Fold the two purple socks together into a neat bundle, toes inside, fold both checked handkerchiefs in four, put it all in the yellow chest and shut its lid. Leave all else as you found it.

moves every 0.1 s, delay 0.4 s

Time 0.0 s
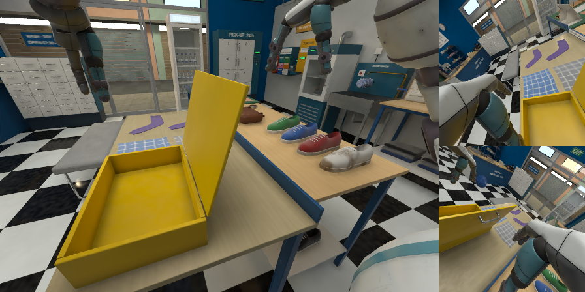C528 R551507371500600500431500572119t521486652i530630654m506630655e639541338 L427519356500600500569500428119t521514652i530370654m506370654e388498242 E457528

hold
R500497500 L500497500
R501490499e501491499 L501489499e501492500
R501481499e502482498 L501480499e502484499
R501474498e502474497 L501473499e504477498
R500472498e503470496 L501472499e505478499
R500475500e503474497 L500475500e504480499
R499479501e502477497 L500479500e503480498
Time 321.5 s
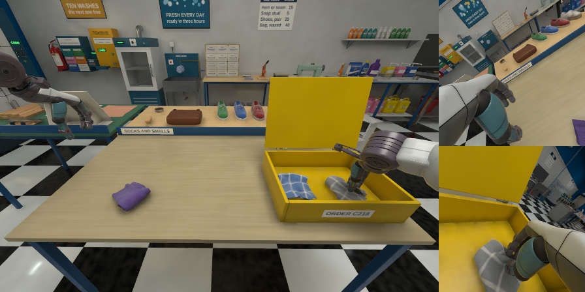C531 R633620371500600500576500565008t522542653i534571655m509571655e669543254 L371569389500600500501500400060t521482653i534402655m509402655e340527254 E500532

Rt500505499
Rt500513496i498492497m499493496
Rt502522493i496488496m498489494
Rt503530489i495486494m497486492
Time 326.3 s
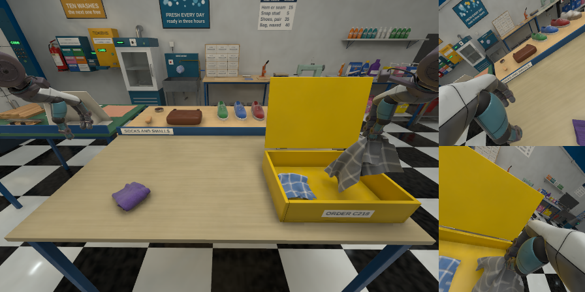C531 R626564373500600500541500591000t522547654i534561655m507561655e670532249 L371569389500600500501500400060t521482653i534402655m509402655e340528254 E500532

R476455500500496500500e491479515
R470461500500496500500
R462465500500496500500
R456475499499496500500
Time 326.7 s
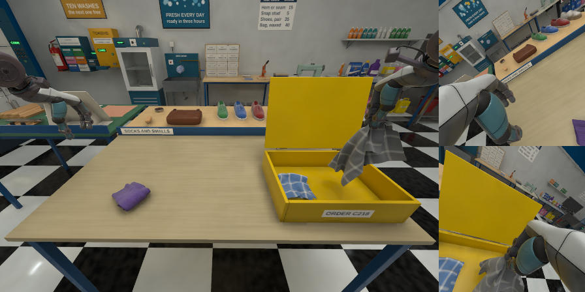C531 R621549372500600500535500594000t522547654i534561655m507561655e668527254 L371569389500600500501500400060t521482653i534402655m509402655e340528254 E500532

R452481500499495500500e485482523
R450488500500495500500e485483521
R449491500500496500500e484484522
R449494499500496500500e483486523
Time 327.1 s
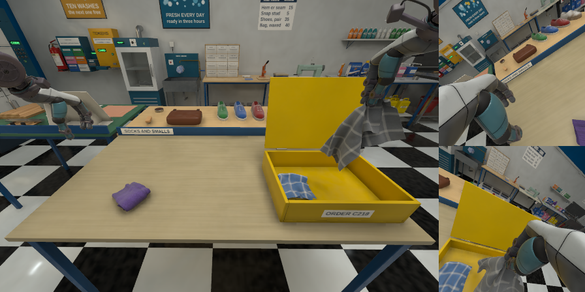C531 R609535372500600500530500595000t522547654i534561655m507561655e664521260 L371569389500600500501500400060t521482653i534402655m509402655e340528254 E500532

R448496500500496500500e481485524
R448499500500496501500e480487524
R448501500500495501500e479488524
R448502499500495500500e478488524
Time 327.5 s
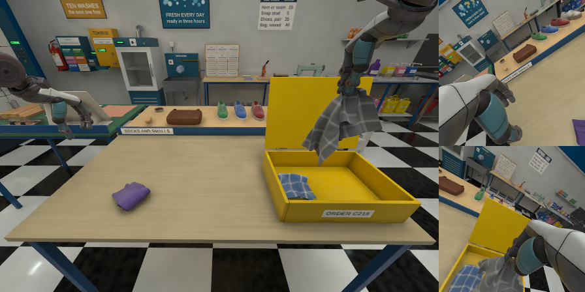C531 R589528372501600500524500597000t522547654i534561655m507561655e658514269 L371569389500600500501500400060t521482653i534402655m509402655e340528254 E500532

R448502499500495500500e476490526
R448504499500496500500e475491526
R448505500500496501500e474491525
R449506500500496501500e473491524
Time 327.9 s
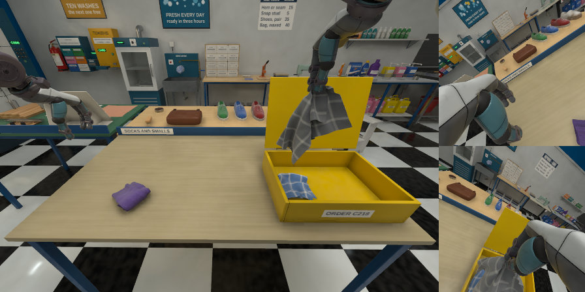C531 R565528372500600500517500599000t522547654i534561655m507561655e647507281 L371569389500600500501500400060t521482653i534402655m509402655e340527254 E500532

R449507500500495501500e472491523
R449510500500495500500e471492523
R450511500500495500500e470494523
R453511499500496500500e471497522
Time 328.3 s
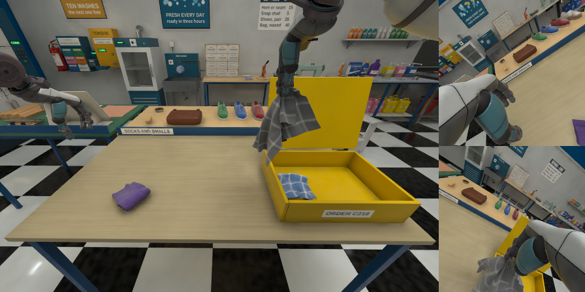C531 R546529371501600500512500599000t521547654i534561655m507561655e639504290 L371569389500600500501500400060t521482653i534402655m509402655e340528254 E500532

R458510499500496501500e474499519
R466508500501496501500e480499514
R476506500501496501500
R487503499500497500500
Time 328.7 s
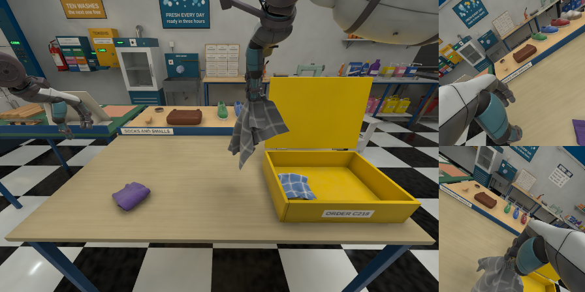C531 R524533371501600499505500600000t521547654i534561655m507561655e626500299 L371569389500600500501500400060t521482653i534402655m509402655e340528254 E500532

hold
R500500500
R501500500500500501500
hold
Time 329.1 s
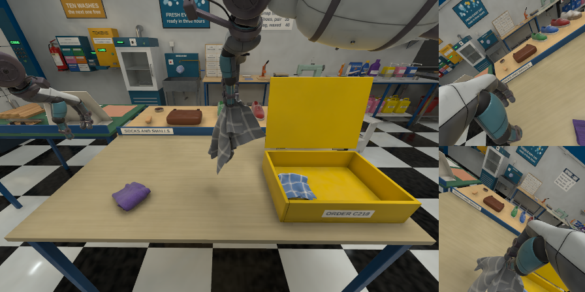C531 R510536371501600500500500600000t521547654i534561655m507561655e617500306 L371569389500600500501500400060t521482653i534402655m509402655e340528254 E500532

R500500500
hold
hold
hold
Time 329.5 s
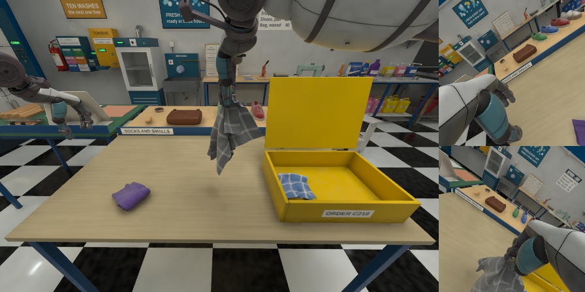C531 R509536371500600500499500600000t521547654i534561655m507561655e616500306 L371569389500600500501500400060t521482653i534402655m509402655e340528254 E500532

hold
hold
hold
hold
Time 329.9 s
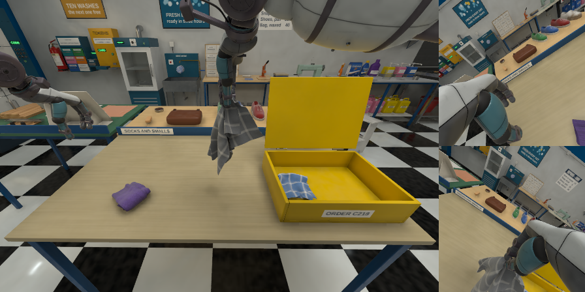C531 R508536371500600500499500600000t521547654i534561655m507561655e616500306 L371569389500600500501500400060t521482653i534402655m509402655e340528254 E500532

hold
hold
hold
hold
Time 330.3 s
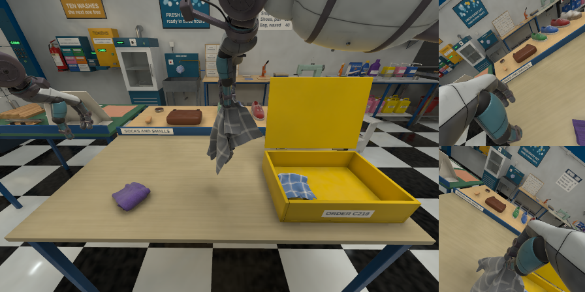C531 R508536371500600500499500600000t521547654i534561655m507561655e616500306 L371569389500600500501500400060t521482653i534402655m509402655e340528254 E500532

hold
hold
hold
hold
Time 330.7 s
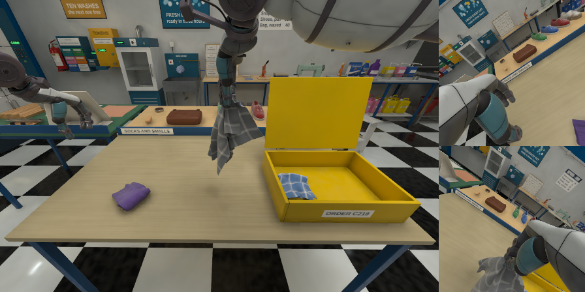C531 R508536371500600500499500600000t521547654i534561655m507561655e616500306 L371569389500600500501500400060t521482653i534402655m509402655e340528254 E500532

hold
hold
hold
hold
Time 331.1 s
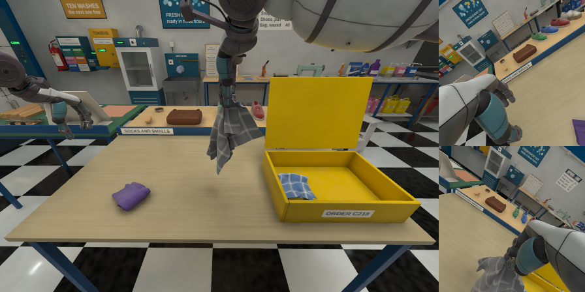C531 R508536371500600500499500600000t521547654i534561655m507561655e616500306 L371569389500600500501500400060t521482653i534402655m509402655e340528254 E500532

hold
hold
hold
hold
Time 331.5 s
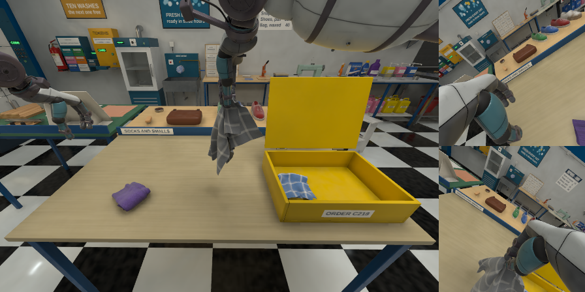C531 R508536371500600500499500600000t521547654i534561655m507561655e616500306 L371569389500600500501500400060t521482653i534402655m509402655e340528254 E500532

hold
hold
hold
hold
